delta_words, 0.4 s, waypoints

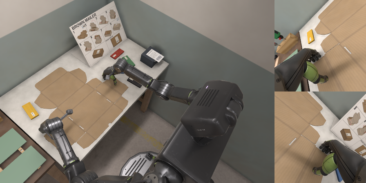R -47 1062 772, 16 98 -8, -78 17 60, 69, tips 15 6 124, 22 94 125, 4 88 125, -12 88 122, -27 90 109. L -325 1062 397, 11 99 -12, 80 -16 -58, 69, tips 15 -6 125, 22 -93 125, 4 -88 125, -12 -88 122, -27 -90 109. Base. Camera 1883, 11 83 55, 99 -13 0

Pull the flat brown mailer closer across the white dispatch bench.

R right 48 down 2 near 31 tipright 1 close 3t500500500i499493501m500500500r500500500l500500500 L right 48 down 3 near 31 tipnear 1 tipright 1 close 4t500501500i500508500m500501500r500500500l500500500 B500500500
